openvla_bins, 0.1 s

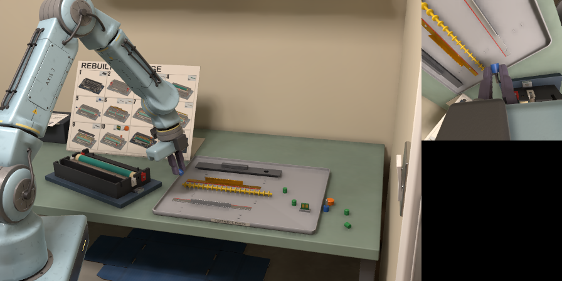R -81 70 1585, 25 90 35, -68 42 -61, 12. Base. Camera 1529, -2 -93 -37

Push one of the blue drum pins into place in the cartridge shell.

113 126 132 113 128 118 24 128 128 128
